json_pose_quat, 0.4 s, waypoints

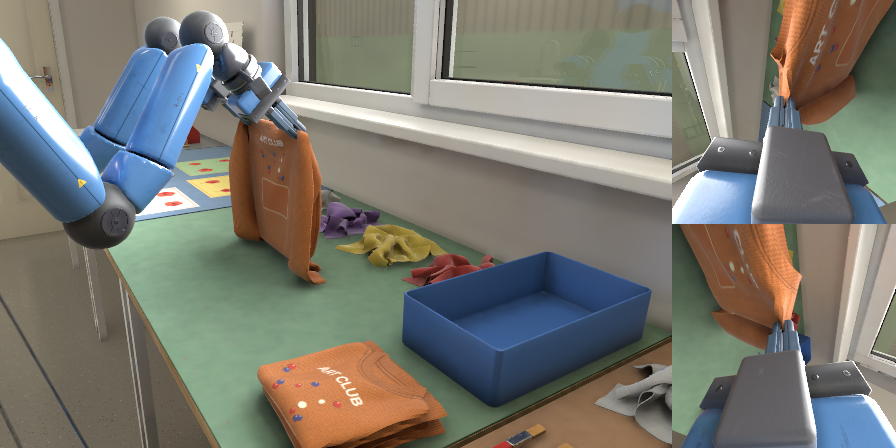R 602 -106 1065, 71 -1 -71, 71 0 71, 4. L 602 105 1064, 71 0 -71, -71 0 -71, 4. Base. Camera 140 -965 1209, 51 80 -32, 84 -54 0
{"right": {"position": [0.602, -0.106, 1.065], "rotation": [0.272, 0.654, 0.653, 0.268], "gripper": 0.004}, "left": {"position": [0.602, 0.105, 1.064], "rotation": [0.270, -0.654, 0.652, -0.272], "gripper": 0.004}, "base": [0.000, 0.000, 0.000]}

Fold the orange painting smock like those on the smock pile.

{"right": {"position": [0.569, -0.107, 1.029], "rotation": [0.270, 0.655, 0.653, 0.267], "gripper": 0.000}, "left": {"position": [0.570, 0.106, 1.029], "rotation": [0.270, -0.654, 0.652, -0.271], "gripper": 0.000}}
